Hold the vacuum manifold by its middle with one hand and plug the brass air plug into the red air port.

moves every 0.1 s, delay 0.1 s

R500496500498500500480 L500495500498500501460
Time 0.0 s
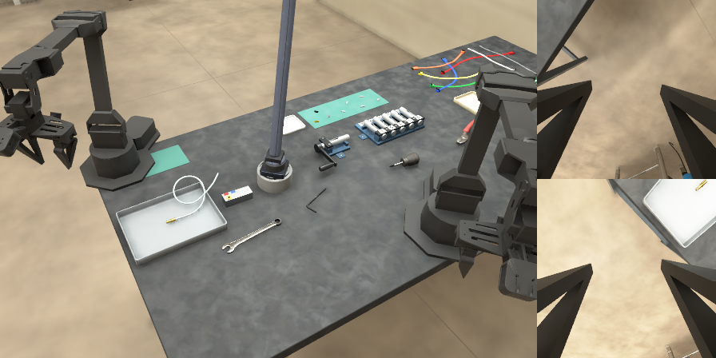C543 R382658431500600501596500473066 L589659356500600501596500473066

R503495503498494499500 L496494503498502502460
R507493508497485497500 L490494507498505505461
R516491515496475495500 L475497514499509509500
R525490522494468494500 L458502521500511512500
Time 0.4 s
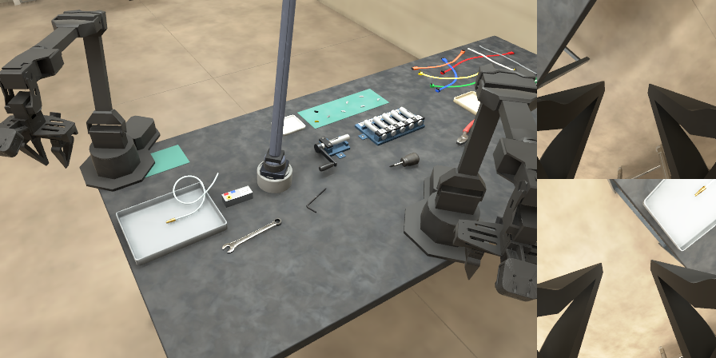C543 R383658432502600501599498485046 L587660357497600502595503470033

R533491528493464493500 L443509528501513514500
R538493533492463493500 L432516532503513514500
R541495534492464493500 L428521536503512514500
R542497533492466494500 L427523538503511513500
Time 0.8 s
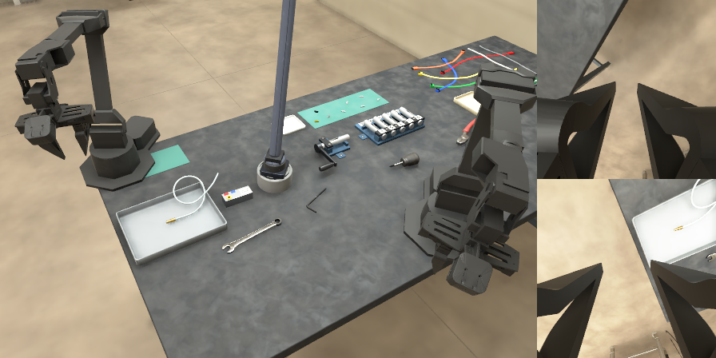C543 R394657441510599498597491524046 L569666365485598508589517458021

R542499531492468494500 L427522539503511512500
R542500529492469494500 L426519539502511512500
R542500528492470494500 L425517539502510511500
R541500526493471494500 L425516539501510511500
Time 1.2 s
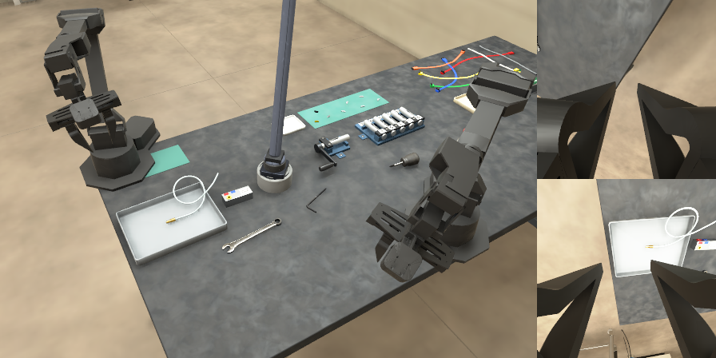C543 R406658449516599497582488555046 L547672377474596513581529449021

R540500525493472494500 L425514539500509511500
R539501524493473494500 L424511540499509511500
R539502523493473493500 L424510541499508511500
R539503522493473493500 L423509541498508511500
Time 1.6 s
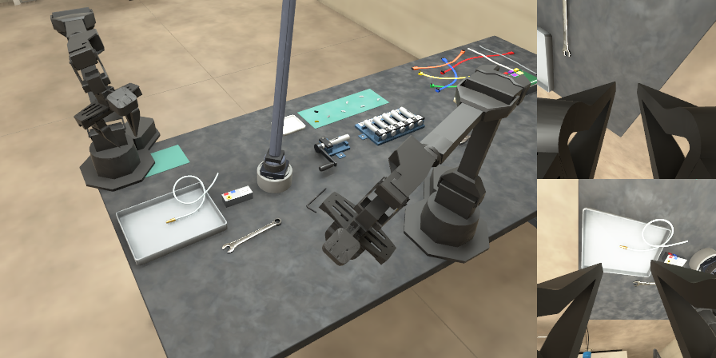C543 R418660456522597497562488577046 L525677389466593516573537442021

R539504521494474493500 L422509540498508511500
R539507520495474494500 L421510541497508511500
R539509519496475494500 L422511541497508511500
R540511518496475495500 L423510540496508511500
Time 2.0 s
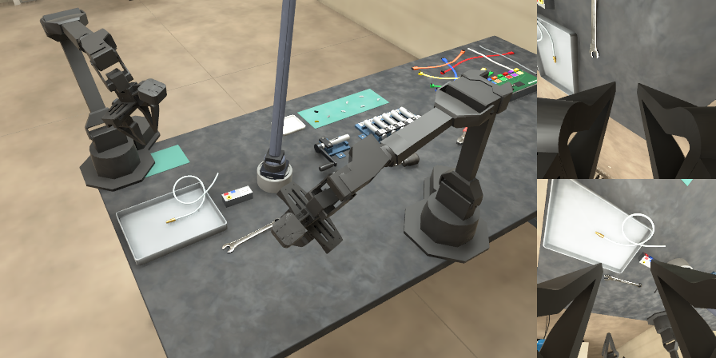C543 R430662462529596499538489592046 L502682401459589517564542435021

R540512517497476495500 L424509542496508511500
R539512517496476494500 L424508545496507510500
R538512517496476493500 L424508547495507510500
R538512517496476493500 L424507547495507510500
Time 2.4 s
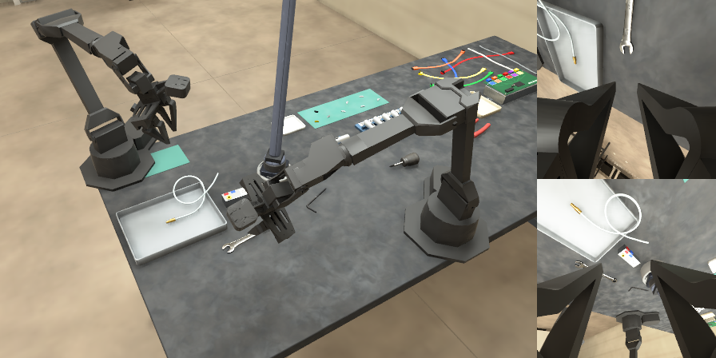C543 R441665467534594503512492599046 L480687414452586518555545429021

R537513516496477492500 L425507547494507510500
R535513516495477492500 L427508548494507510500
R535513515495477491500 L429509548494507510500
R535512515495476491500 L431511549494507510500
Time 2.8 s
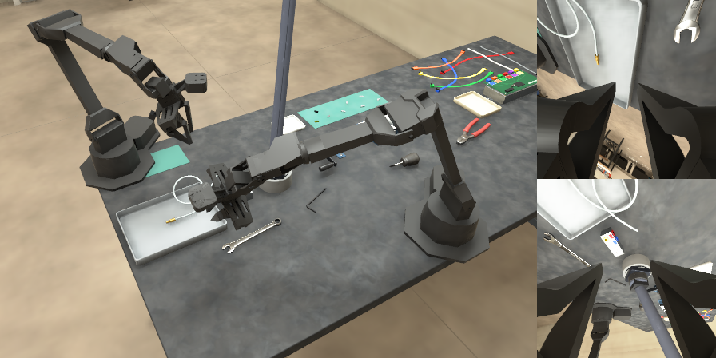C543 R452669471540591508486498599046 L459692428447583516546545423021

R532512513495477491500 L436511545494507510500
R528511510495478491500 L443511541494507509500
R521509506496483493500 L454511532495505508500
R515507504498489495500 L465512523496503506500
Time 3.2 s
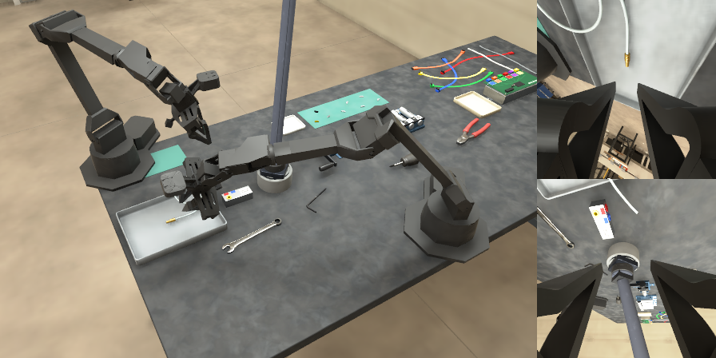C543 R461672474546588513462506592046 L441699441442580516537543418021

R509504503499494497500 L477508515
L486501508
hold
hold
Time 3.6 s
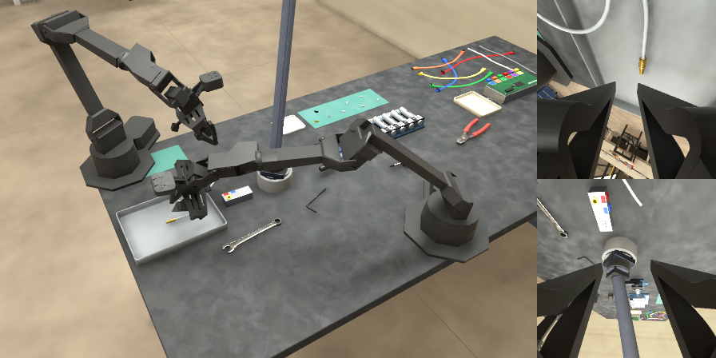C543 R463673475547587514458508590046 L436704444441579515535542416021

hold
L495492501499502502500
L495496500498502502500
L494501499
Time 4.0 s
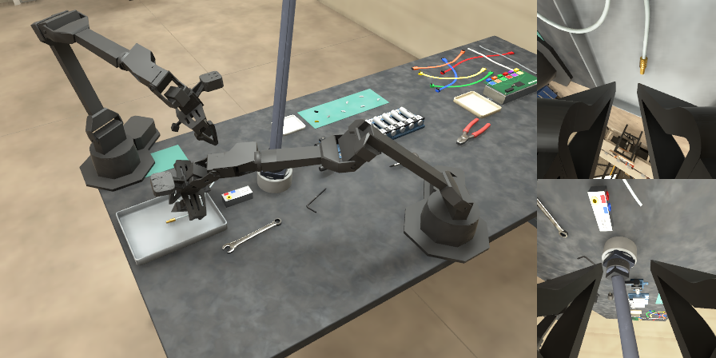C543 R463673475547587514458508590046 L436704444441579515535541416021

L493504497
L492504497
L492503497
L492501498
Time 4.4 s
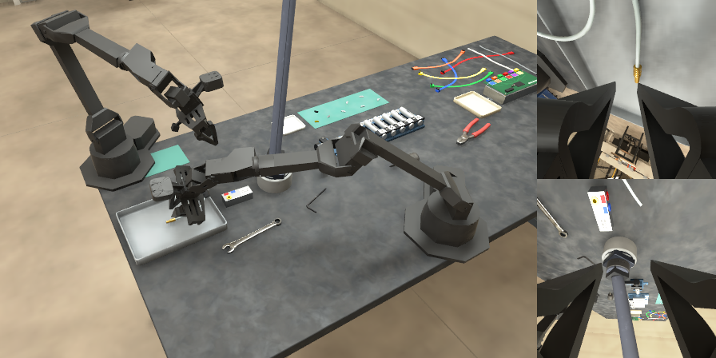C543 R463673475547587514458508590046 L435710444442580514534540415021

L492498498
L493494499
L494491499
hold
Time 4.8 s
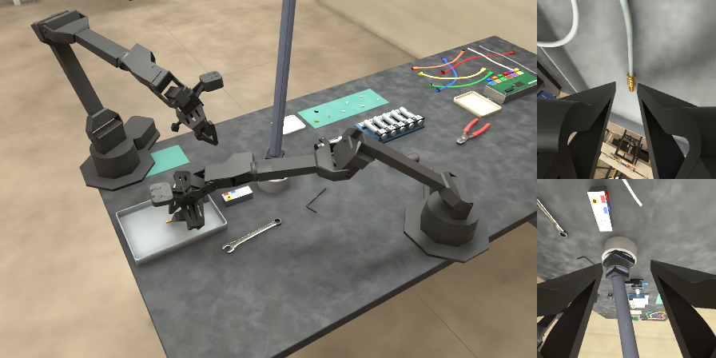C543 R463673475547587514458508590046 L435713444442580514534540415021

hold
L496483498500499504500
L497482498500499505500
L499490499500499503500
L499496501500500502500
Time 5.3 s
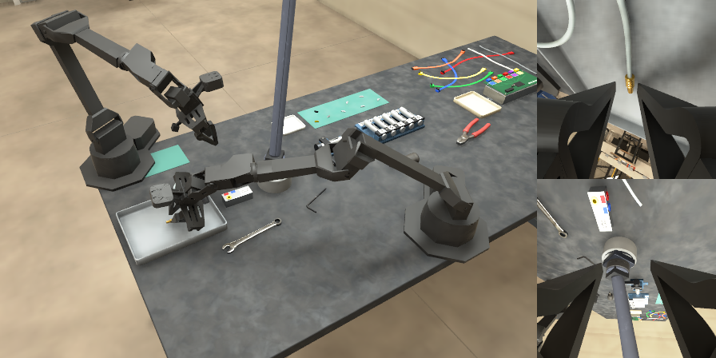C543 R463673475547587514458508590046 L435714443441580514535540415020

L499497502
L499498502
L500498502
hold
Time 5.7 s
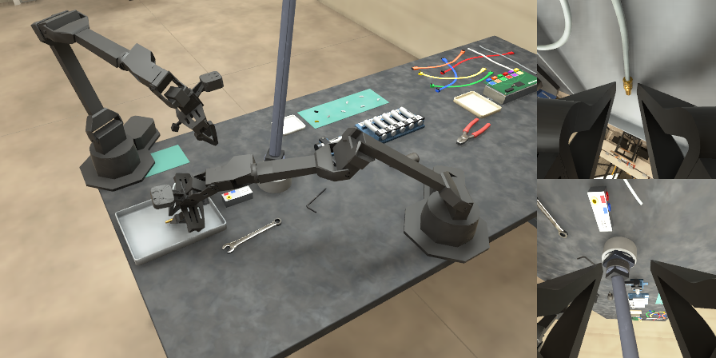C543 R463673475547587514458508590046 L434714443440579514534541415020

hold
L500498502500501501480
L498497502500500502500
hold
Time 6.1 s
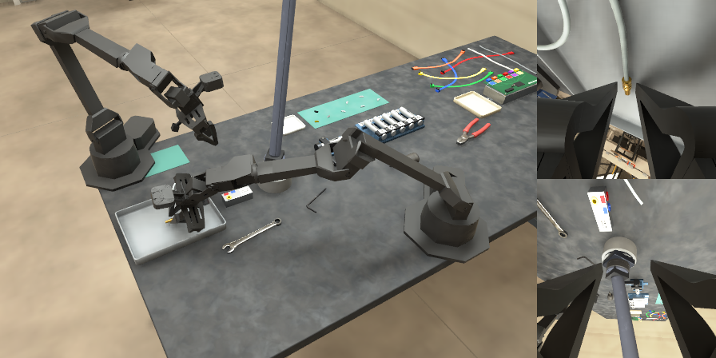C543 R463673475547587515458508590046 L434714443440579514534541415009

hold
L498495502500500502500
hold
hold
hold
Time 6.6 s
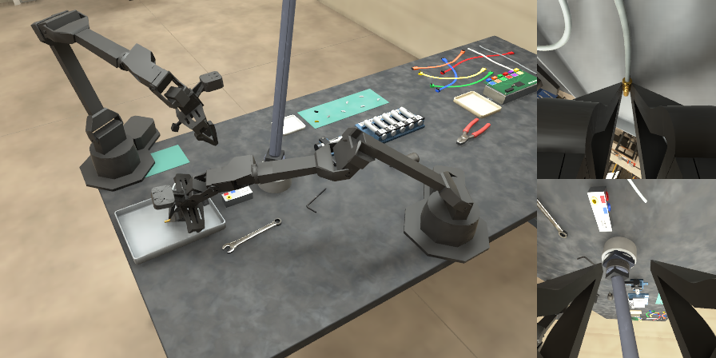C543 R463673475547587515458508590046 L434714444439578514534541415007

R502501501 L499477498499500503500
R502502502501500499500 L499459494497500504500
R502504502 L502438485490503507500
R503507502 L506419475481507509500
R504509502 L509407465470512511500
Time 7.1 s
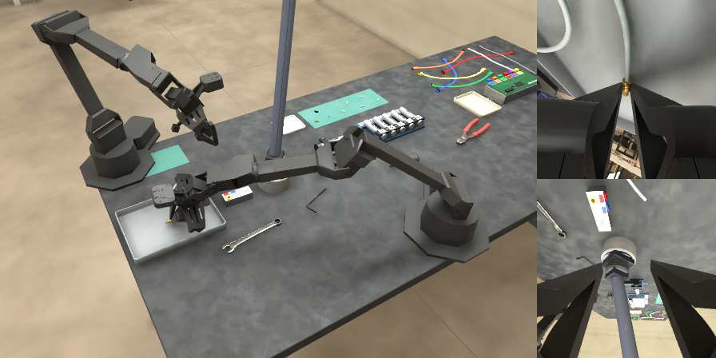C543 R463674475547587515458507590046 L435711441440579509531534411007

R505512501500500499500 L513408457461516511500
R506514499 L517419452456519508500
R507515497500501499500 L520429448453521506500
R510516494501501499500 L522435446452522503500
